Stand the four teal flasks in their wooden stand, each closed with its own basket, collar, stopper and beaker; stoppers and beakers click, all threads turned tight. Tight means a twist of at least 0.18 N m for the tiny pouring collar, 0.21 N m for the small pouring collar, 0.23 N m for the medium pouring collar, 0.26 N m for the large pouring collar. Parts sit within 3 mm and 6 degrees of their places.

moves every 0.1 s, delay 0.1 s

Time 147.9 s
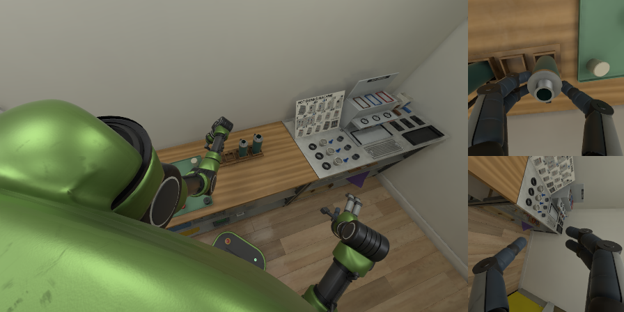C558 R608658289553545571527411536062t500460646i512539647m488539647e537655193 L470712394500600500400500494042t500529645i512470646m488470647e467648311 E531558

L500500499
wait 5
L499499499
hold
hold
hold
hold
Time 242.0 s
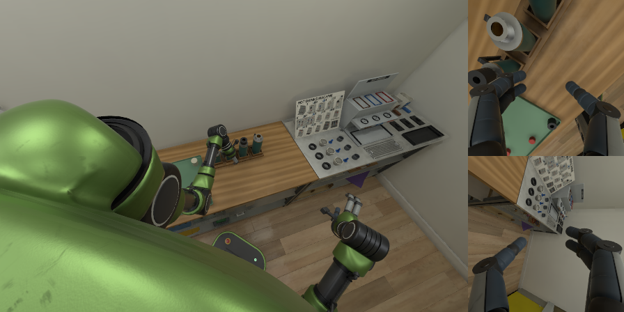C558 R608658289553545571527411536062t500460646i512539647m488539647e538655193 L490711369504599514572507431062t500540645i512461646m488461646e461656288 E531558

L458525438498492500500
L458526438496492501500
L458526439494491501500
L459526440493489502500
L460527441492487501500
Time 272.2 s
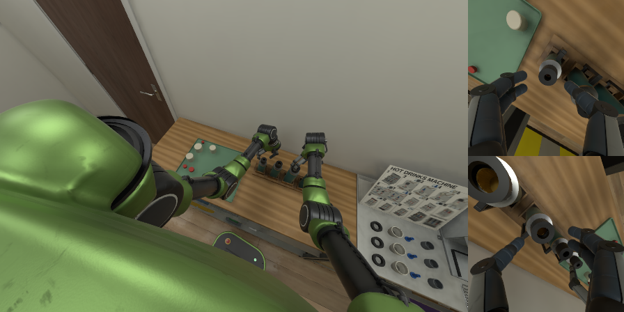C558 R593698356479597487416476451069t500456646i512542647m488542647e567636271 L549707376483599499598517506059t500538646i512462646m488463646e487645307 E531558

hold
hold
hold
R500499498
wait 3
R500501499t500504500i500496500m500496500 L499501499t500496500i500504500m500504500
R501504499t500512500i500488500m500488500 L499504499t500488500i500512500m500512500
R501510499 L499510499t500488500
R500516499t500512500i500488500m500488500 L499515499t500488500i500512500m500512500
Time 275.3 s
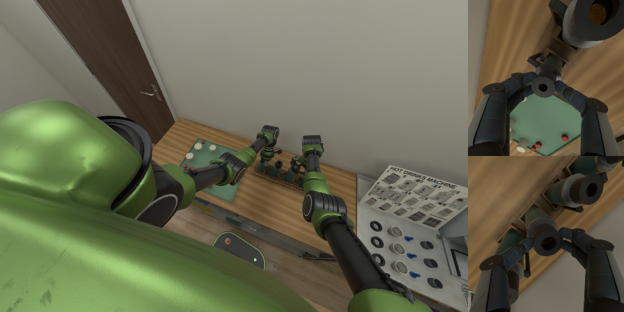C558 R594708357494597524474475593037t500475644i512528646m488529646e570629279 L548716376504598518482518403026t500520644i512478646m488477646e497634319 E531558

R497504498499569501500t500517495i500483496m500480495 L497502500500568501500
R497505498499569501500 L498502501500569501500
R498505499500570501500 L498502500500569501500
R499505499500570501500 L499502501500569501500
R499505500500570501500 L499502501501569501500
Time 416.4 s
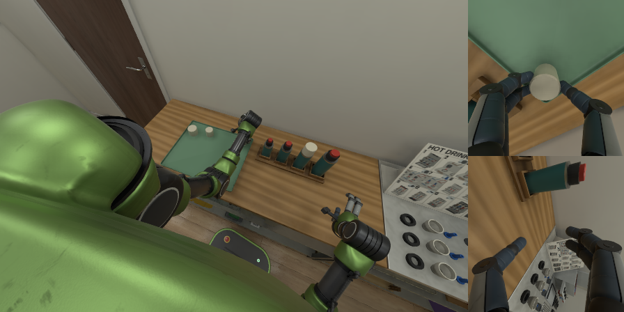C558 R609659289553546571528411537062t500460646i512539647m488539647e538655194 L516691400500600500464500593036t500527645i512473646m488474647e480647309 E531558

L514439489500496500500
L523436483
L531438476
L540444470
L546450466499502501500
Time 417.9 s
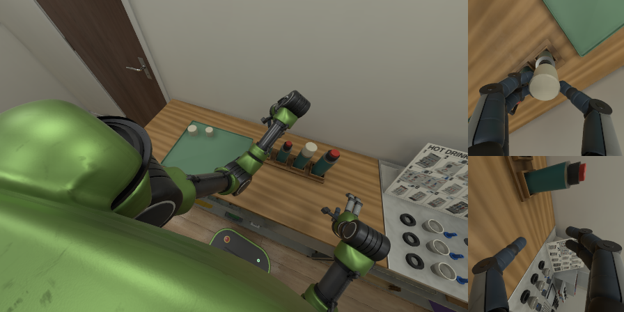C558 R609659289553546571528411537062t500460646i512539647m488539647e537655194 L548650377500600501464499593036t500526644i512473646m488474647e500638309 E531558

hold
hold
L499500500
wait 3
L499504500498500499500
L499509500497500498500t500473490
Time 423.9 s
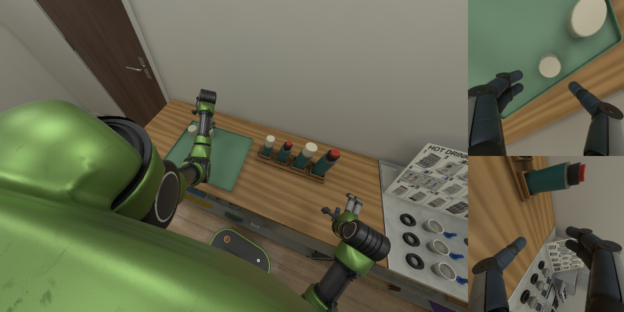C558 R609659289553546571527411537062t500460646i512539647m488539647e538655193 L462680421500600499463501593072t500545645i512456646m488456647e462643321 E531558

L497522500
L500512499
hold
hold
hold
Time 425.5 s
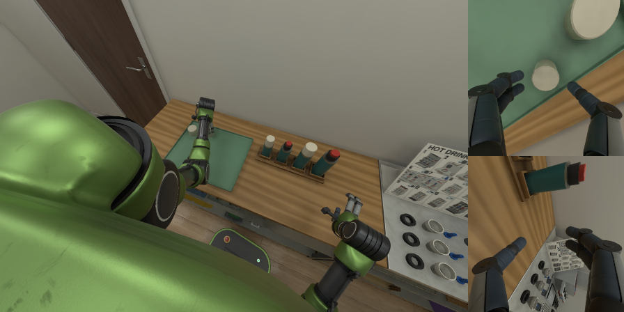C558 R609659289553546571527411537062t500460646i512539647m488539647e538655194 L460688421500600500464500593065t500541645i512459646m488459647e461644319 E531558

L500516499t500495500i500505500m500505500
L501511499t500495500i500505500m500505500
Lt500495500i500505500m500505500
Lt500495500i500505500m500505500
Lt500495500i500505500m500505500
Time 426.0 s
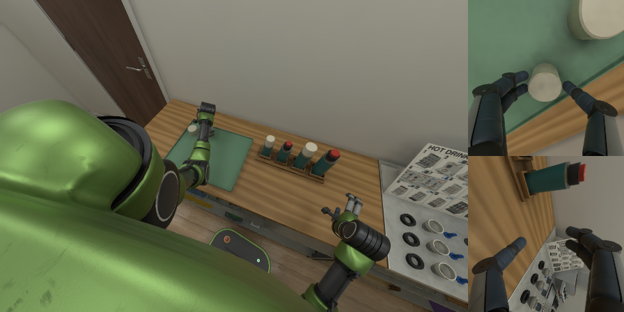C558 R609659289553546571527411537062t500460646i512539647m488539647e538655194 L460695421500600500464500593051t500534645i512466647m488466647e461644319 E531558

L500499499t500496500i500505500m500505500
Lt500496500i500505500m500505500
L500498499t500501500i500499500m500505500
L500492499t500494499i500504499m500505499
L501485498t500483495i500513497m500513497
L507473495500498500500t500471490i500522494m500520494
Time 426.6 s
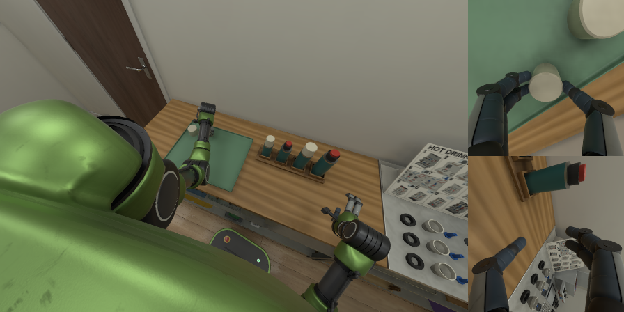C558 R609659289553546571527411537062t500460646i512539647m488539647e538655194 L460695421500600500464500593044t500532645i512469647m488471647e461644319 E531558

L516464491500497500500t500470488i500523493m500523492
L532458484500497500500i500524493m500524492
L545457478500497500500m500525492
L556460472
L561463469
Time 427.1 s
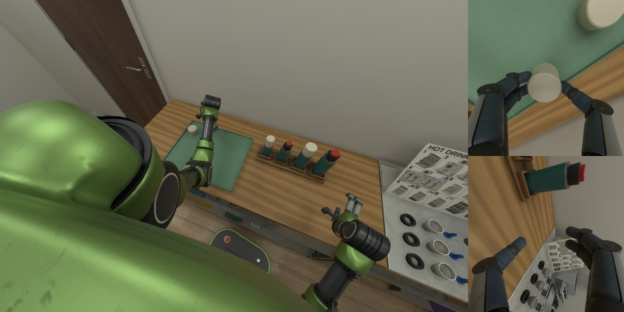C558 R609659289553546571527411537062t500460646i512539647m488539647e538655194 L472678416500600501461499592040t500528644i512471646m488471647e466645316 E531558

L564466468
L566469468500501500500
L566470468
L566471467499502499500
L566471467
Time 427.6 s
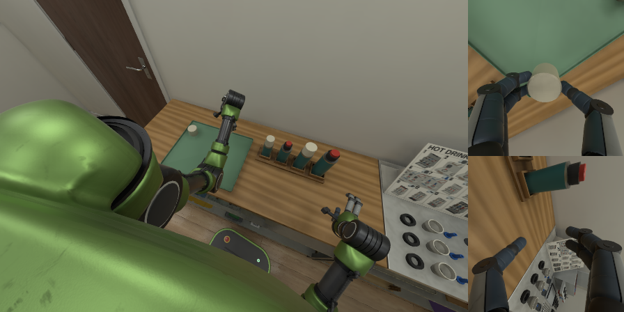C558 R609659289553546571528411537062t500460646i512539647m488539647e538655194 L497666403500600501461499592040t500528644i512471646m488471647e475646313 E531558

L566471467499502500500
L566471468
L565470468500502500500
L565470468
L565471468
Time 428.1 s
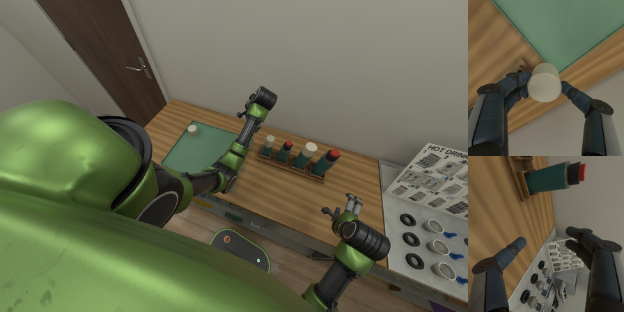C558 R609659289553546571528411537062t500460646i512539647m488539647e537655194 L528652388500600501463499593040t500528644i512471646m488471647e492641312 E531558

L565472467499501500500
L565474467499502500500
L565477467
L563484469
L552497474500500499500
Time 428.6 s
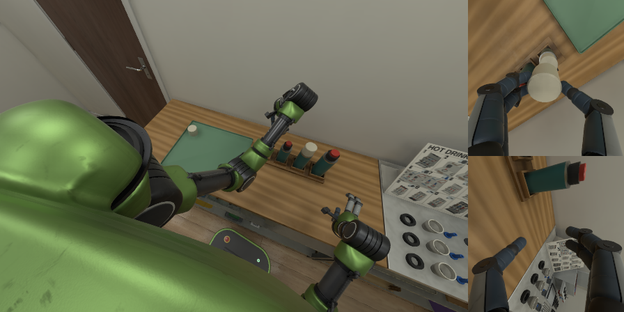C558 R609659289553546571528411537062t500460646i512539647m488539647e537655194 L554642375500600500465499594040t500528644i512471646m488471647e505633311 E531558

L538510480500499499500
L520516489
L508516495
L500510499
L499506499
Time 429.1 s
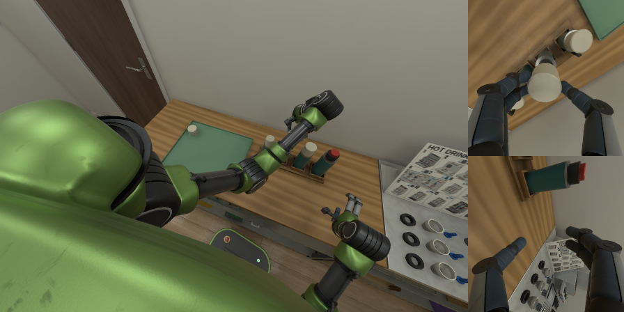C558 R609659289553546571528411537062t500460646i512539647m488539647e537655194 L570644367500600500464500593040t500528644i512471646m488471647e513630308 E531558

hold
hold
hold
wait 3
L498499500
hold
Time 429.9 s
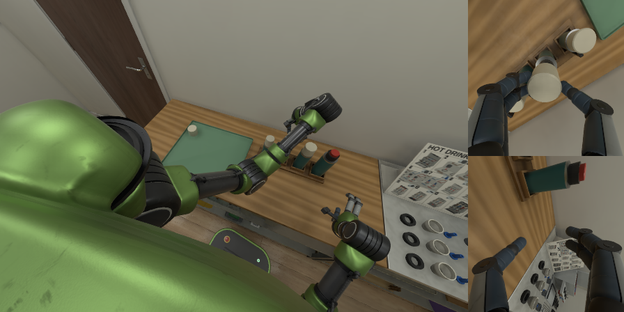C558 R609659289553546571528411537062t500460646i512539647m488539647e537655194 L570646367500600500464500593040t500528644i512471646m488471647e512630307 E531558

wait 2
L498504501499500499500t500473490m500525491
L498509502498500498500
L497513502
L498514501
L498515500
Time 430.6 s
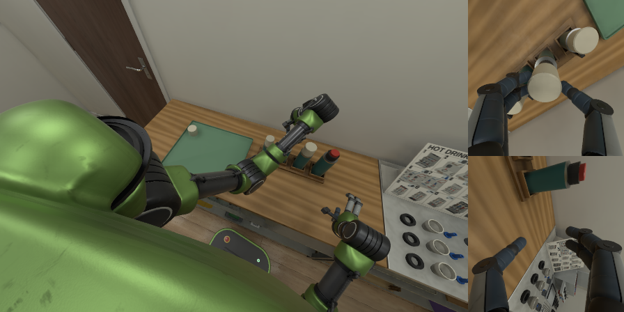C558 R609659289553546571528411537062t500460646i512539647m488539647e537655194 L569649368502600499465502593040t500528644i512471646m488471647e511632307 E531558

L499515500
L499516500
L499516500
L499515499
L499513499
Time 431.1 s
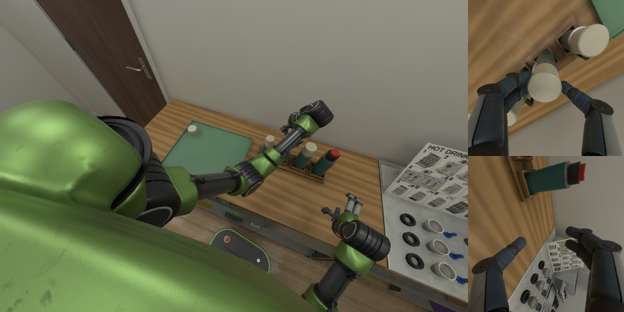C558 R609659289553546571528411537062t500460646i512539647m488539647e537655194 L569657368502600498464502593040t500528644i512471646m488471647e509634306 E531558

L499512499
L499511500
L499510500
L498512499t500474491
L498514500
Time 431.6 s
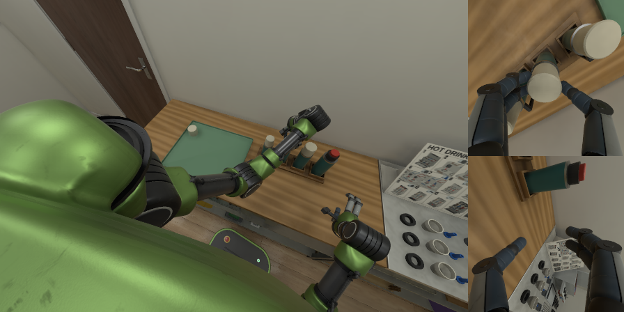C558 R609659290553546571528411536062t500460646i512539647m488539647e537655194 L570660369502600499465502593040t500528644i512471646m488471646e509634306 E531558

L498516500t500473489i500523493m500523493
L498516500
L497515500
L497508499
L498502499499500501500
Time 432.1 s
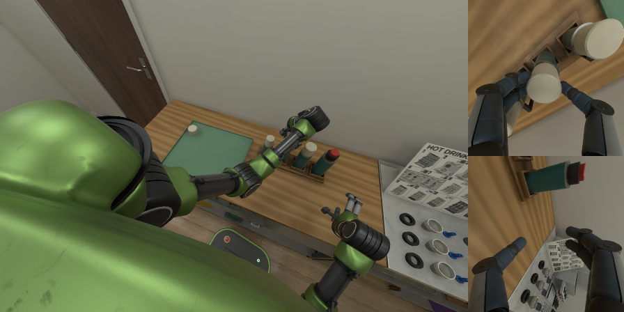C558 R609659290553546571527411536062t500460646i512539647m488539647e538655195 L570661369503600499464502593040t500527643i512470645m488471646e509635307 E531558

L498498499
L498495499
L498494499
L498494499
hold
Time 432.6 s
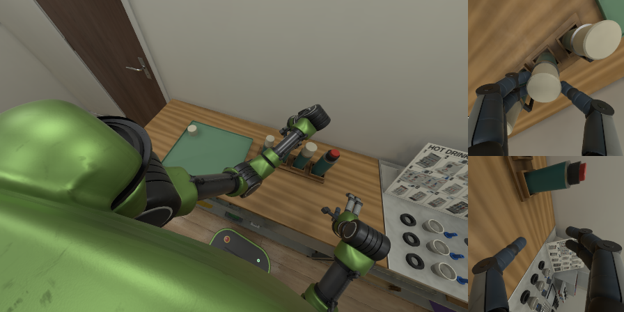C558 R609659289553546571528411537062t500460646i512539647m488539647e537655194 L569660368502600498464503593040t500527643i512470646m488470646e508634306 E531558

hold
hold
hold
L499500500t500480494i500518496m500518496
L499502499t500493498i500506499m500506499
L498501499t500501500i500499500m500499500
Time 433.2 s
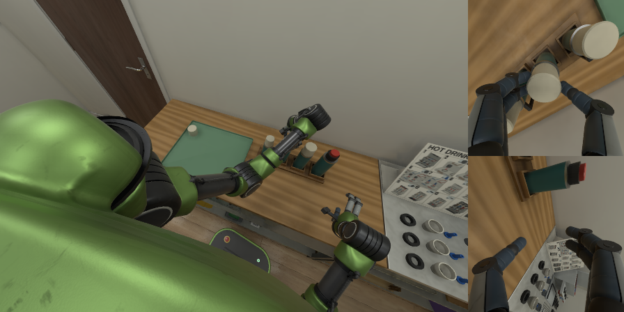C558 R609659289553546571528411537062t500460646i512539647m488539647e537655194 L569659368502600498464503593041t500528644i512470646m488470646e508634306 E531558

L499498499t500502500i500498500m500498500
L499488500t500503500i500497500m500497500
L497478500t500503500i500496500m500496500
L485473505t500514501i500488500m500487500
L470475511t500518501i500484500m500481499
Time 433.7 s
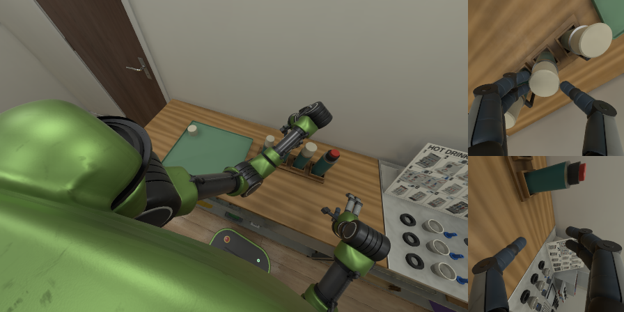C558 R609659289553546571528411537062t500460646i512539647m488539647e537655194 L569655368502600498465502593049t500532644i512466646m488466647e509634306 E531558

L451486519t500516501m500486499
L437499524t500510501m500493500
L429509527500499501500i500497500
L427513528
L426515528501498501500
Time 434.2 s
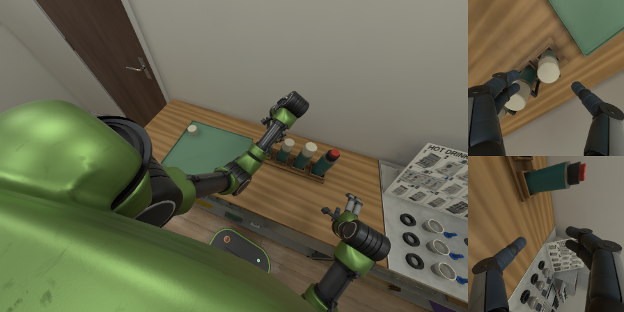C558 R609659289553546571528411537062t500460646i512539647m488539647e537655194 L543653379502600498464502593083t500550646i512451646m488451647e496640310 E531558

L427516528501498501500
L427516527501497501500
L428516527500497500500
L428516528500497500500
L427516528500497501500
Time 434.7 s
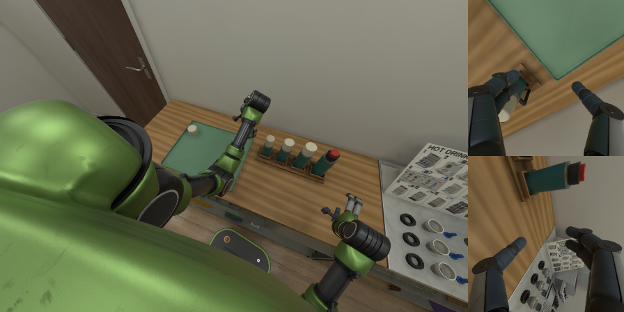C558 R609659289553546571528411537062t500460646i512539647m488539647e537655194 L512660392502600499460502592083t500550646i512451646m488451647e480646311 E531558

L428516528501497501500
L428516527501497501500
L428516527501497501500
L428516527501497500500
L428516528
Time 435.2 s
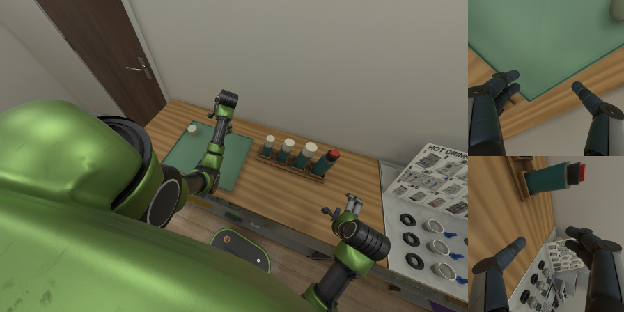C558 R609659289553546571528411537062t500460646i512539647m488539647e538655194 L484667404501600499457502590083t500550646i512451646m488451647e471647313 E531558

L428516528501498501500
L428516528
L428517527
L430518526
L433519525
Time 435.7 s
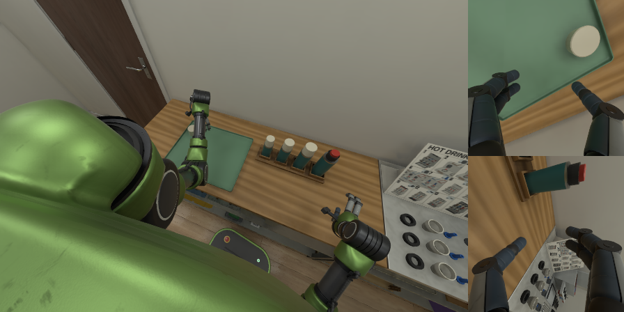C558 R609659289553546571527411537062t500460646i512539647m488539647e538655194 L452675417501600499455501589083t500550646i512451646m488451647e460645318 E531558

L444521521502501500500
L458522516502502500500
L476520508
L490516503501501501500
L498509500
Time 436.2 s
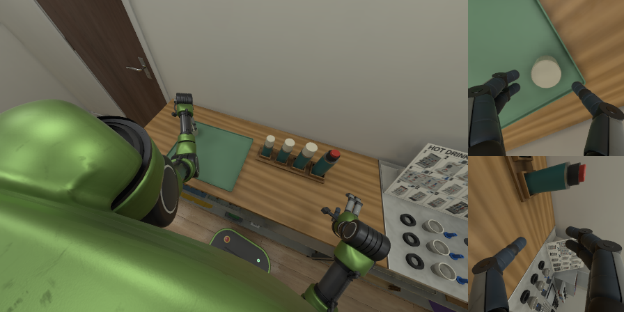C558 R609659289553546571527411537062t500460646i512539647m488539647e538655193 L432685425501600500456501590083t500550646i512451646m488451647e451641324 E531558

L501504499
L501501499
hold
hold
hold
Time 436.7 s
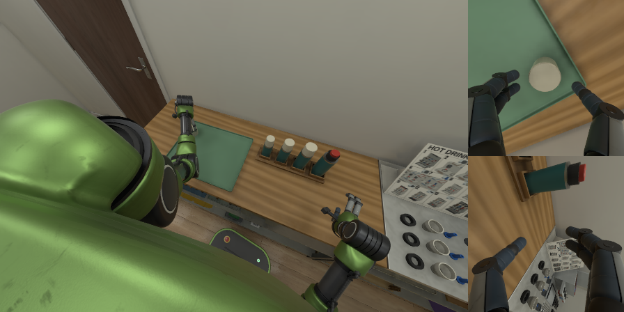C558 R609659289553546571527411537062t500460646i512539647m488539647e538655194 L432686425500600500456500590083t500550646i512451646m488451647e451641324 E531558

hold
hold
hold
L502498498
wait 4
L500506498t500495500i500506500m500505500
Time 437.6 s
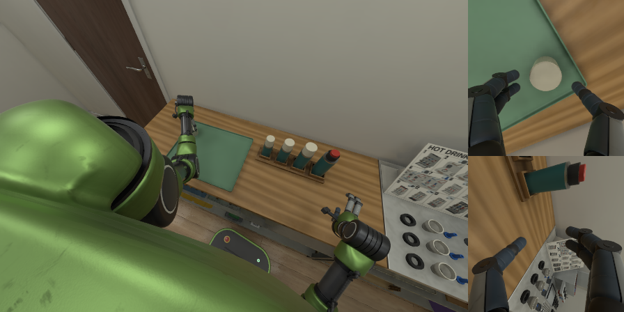C558 R609659289553546571527411537062t500460646i512539647m488539647e538655194 L433686425500600500456500590083t500550646i512451646m488451647e451641324 E531558

L500513498
L500519498
L500519498t500495500i500505500m500505500
L500515498t500495500i500505500m500505500
L501511498t500495500i500505500m500505500
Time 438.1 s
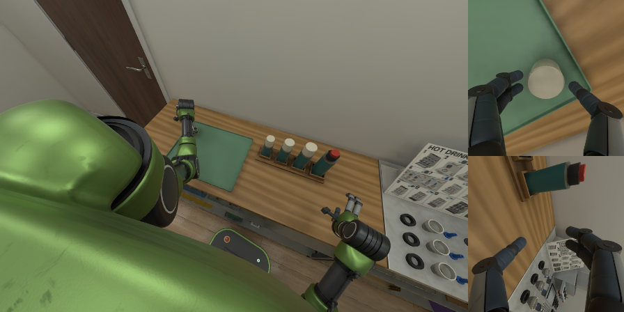C558 R609659289553546571527411537062t500460646i512539647m488539647e538655194 L433693425500600500456500590071t500545646i512457646m488457647e451641323 E531558

Lt500495500i500505500m500505500
Lt500495500i500505500m500505500
L500499499t500495500i500505500m500505500
Lt500495500i500505500m500505500
Lt500495500i500505500m500505500
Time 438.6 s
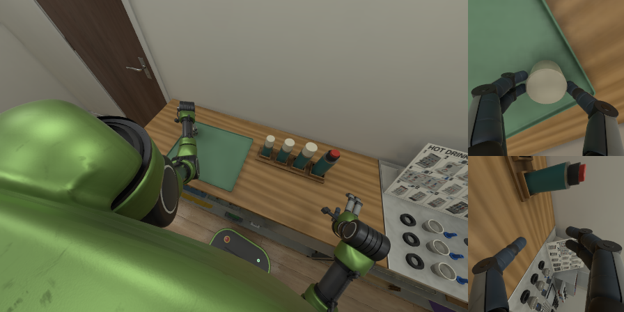C558 R609659289553546571527411537062t500460646i512539647m488539647e538655194 L433695425500600500456500590056t500537646i512464646m488464647e451642323 E531558

L500498499t500500499i500500501m500505500
L500492499t500499500m500501500
L501484499t500488498i500509499m500508499
L503471498500499500500t500475494i500518496m500516496
L507459496t500468489i500525493m500524493
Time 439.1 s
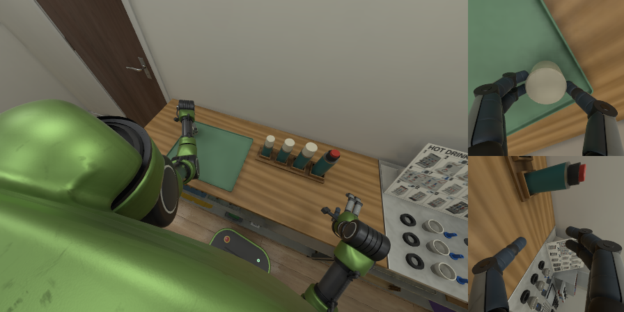C558 R609659289553546571527411537062t500460646i512539647m488539647e538655193 L433692425500600500456500590053t500535645i512465647m488466647e451641323 E531558

L517447492500500500500m500524493
L529442487500502500500t500470490i500526493m500525493
L543445481500504500500m500526493
L554453477500506500500
L562463473499507500500
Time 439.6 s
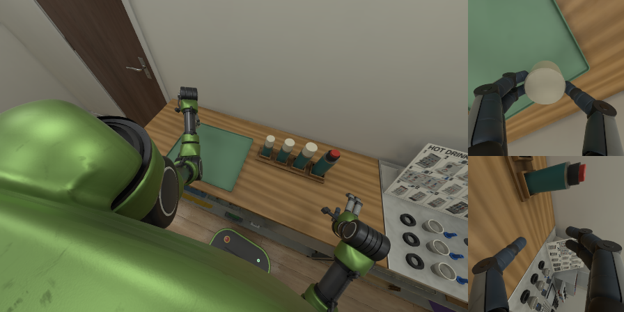C558 R609659289553546571527411537062t500460646i512539647m488539647e538655194 L446668419500600501459499591050t500533645i512465647m488467647e456643321 E531558

L567472471499509500500
L570479470499510500500
L571483470499510500500
L572485469499511499500
L572485470499511499500
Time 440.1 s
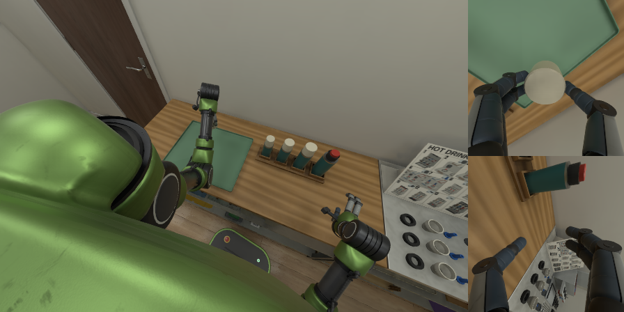C558 R609659289553546571527411537062t500460646i512539647m488539647e538655194 L473659408500600501471499596050t500533645i512465647m488467647e464645316 E531558

L571485470499512499500
L571485470500512500500
L571485470500512500500
L571485469500512500500
L571485470499513499500
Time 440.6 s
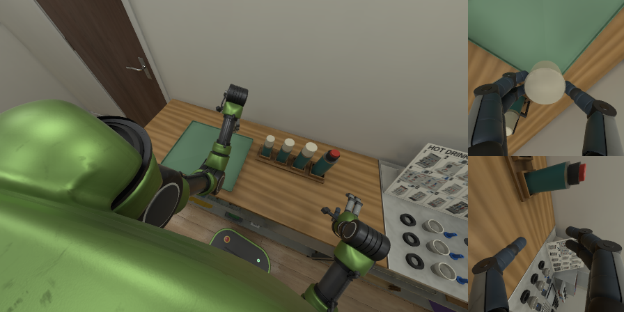C558 R609659289553546571528411537062t500460646i512539647m488539647e538655194 L504653395500600501488499599050t500533645i512465647m488467647e475646312 E531558

L570485470499513499500
L570485470500512499500
L570485470500512500500
L570485470500512500500
L570484470500511499500
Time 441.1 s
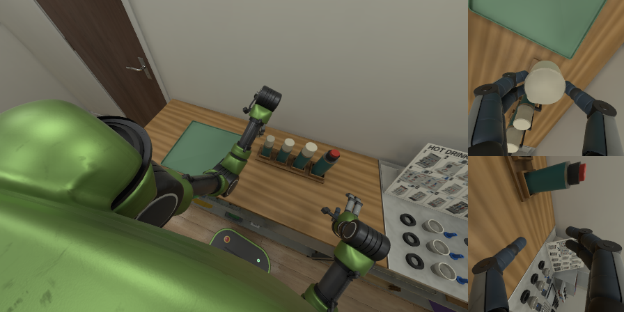C558 R609659289553546571528411537062t500460646i512539647m488539647e537655194 L537646380500600501509499600050t500533645i512465647m488467647e491642310 E531558

L570485470499511499500
L570485470499510499500
L570485470500510499500
L570485470500510499500
L569485470500509499500
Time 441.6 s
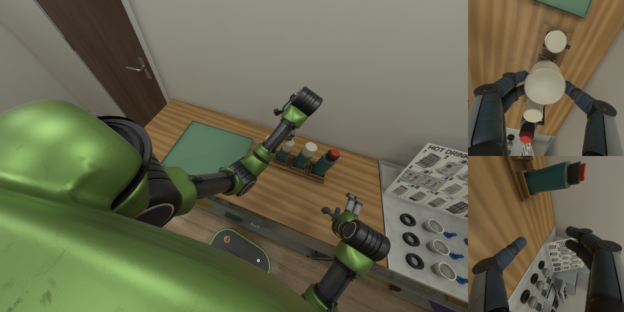C558 R609659289553546571528411537062t500460646i512539647m488539647e537655194 L568640367500600500524500597050t500533645i512465647m488467647e507634307 E531558

L569484470500509500500
L569485470500508499500
L569485470500508499500
L568487471500507499500
L566490472500506499500
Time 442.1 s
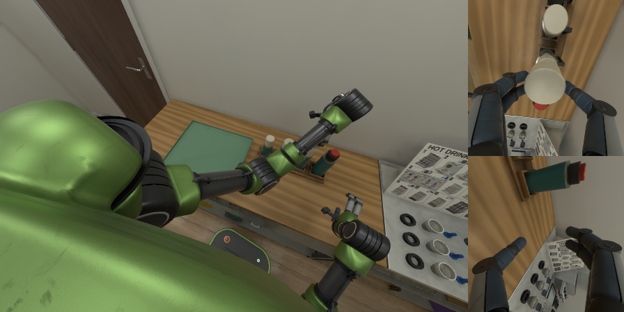C558 R609659289553546571528411537062t500460646i512539647m488539647e537655194 L599634354500600500536500593050t500533645i512465647m488467647e525620304 E531558

L557497476501505499500
L544503481
L526509488500502499500
L511511495
L501509499
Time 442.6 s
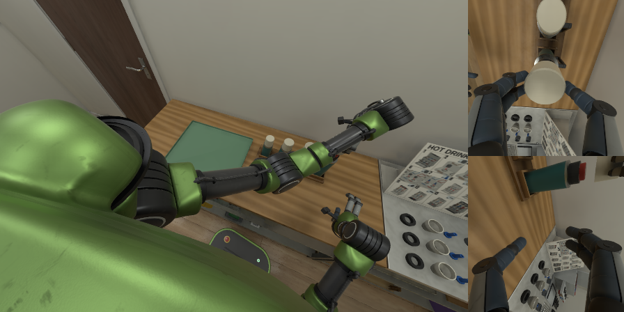C558 R609659289553546571528411536062t500460646i512539647m488539647e537655194 L616635346499600500541500591050t500533645i512465647m488467647e533609300 E531558

L498505500
L498502500
hold
hold
hold
hold
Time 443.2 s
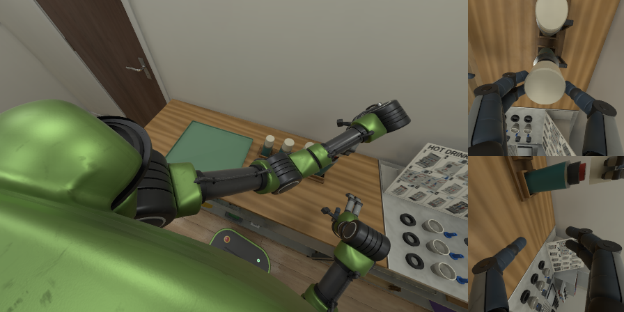C558 R609659289553546571528411536062t500460646i512539647m488539647e537655194 L617638346500600500541500591050t500533645i512465647m488467647e533610300 E531558

hold
hold
L497499500
L496499500
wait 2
L498499500
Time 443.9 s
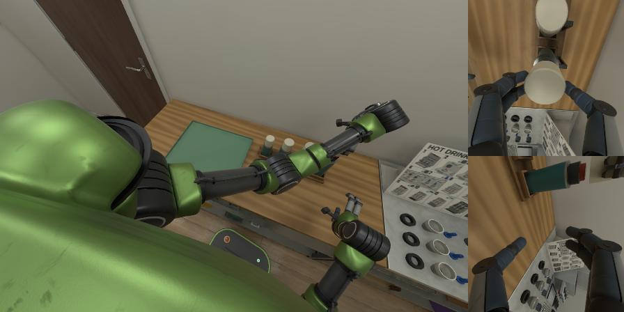C558 R609659289553546571528411537062t500460646i512539647m488539647e537655194 L616638346500600500541500591050t500533645i512465647m488467647e533611300 E531558

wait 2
L500503500500500501500t500472491
L501507501500500503500
L501511501500500504500
L500513500
L498515500
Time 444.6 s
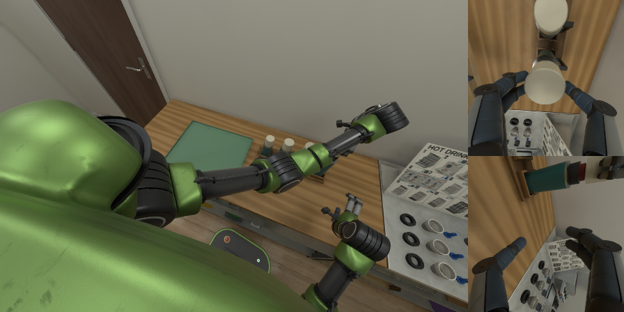C558 R609659289553546571528411536062t500460646i512539647m488539647e537655194 L617641347496600500541502591050t500533645i512465647m488467647e534608300 E531558

L498515499
L498515500
L498515500
L498515500
L498514499
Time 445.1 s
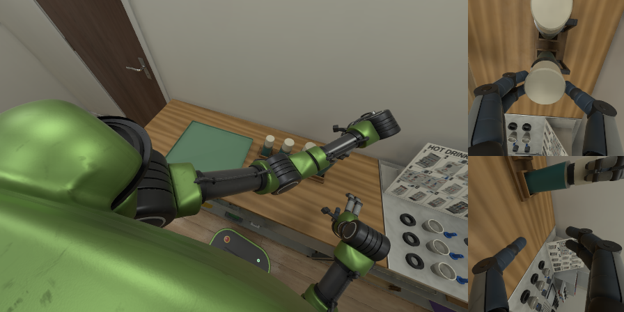C558 R609659289553546571528411537062t500460646i512539647m488539647e537655194 L617648347496600500541502591050t500533645i512465647m488467647e533611300 E531558

L499512499
L499511499
L498510500
L498511500
L498514500
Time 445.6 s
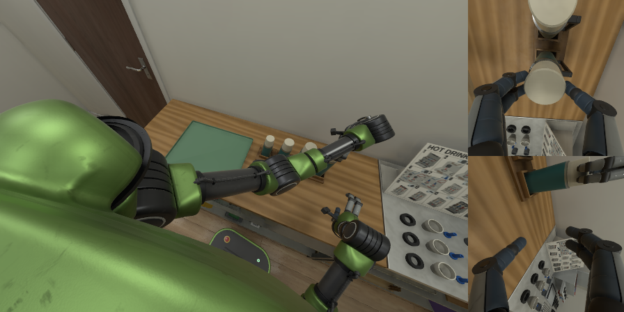C558 R609659289553546571528411536062t500460646i512539647m488539647e537655194 L617651347497600500541502591050t500533645i512465647m488467646e533612300 E531558

L498516500
L498517500i500525494m500524494
hold
L497511500
L498505500
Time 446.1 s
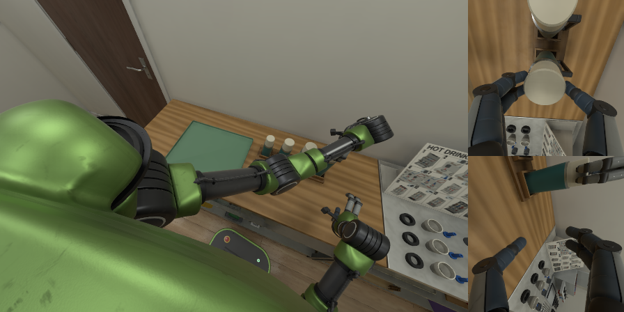C558 R609659290553546571527411536062t500460646i512539647m488539647e538655195 L618652348497600500541501591050t500533644i512465646m488466646e534611301 E531558

L498500500
L498497500
L497495500
L497495499
L498495499
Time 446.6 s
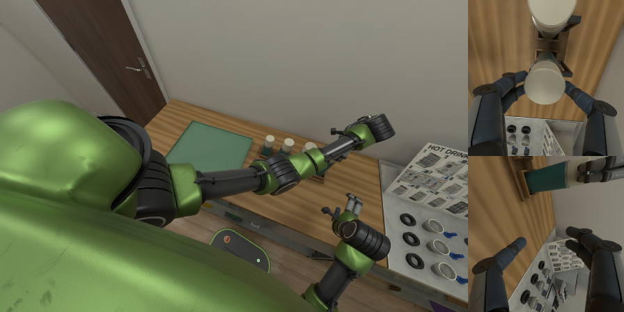C558 R609659289553546571528411537062t500460646i512539647m488539647e537655194 L617651347496600499541502591050t500533644i512465647m488466646e532612300 E531558

hold
hold
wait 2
L498499500t500481495i500517497m500516497
Lt500495500i500504500m500504500
Lt500501500i500499500m500499500
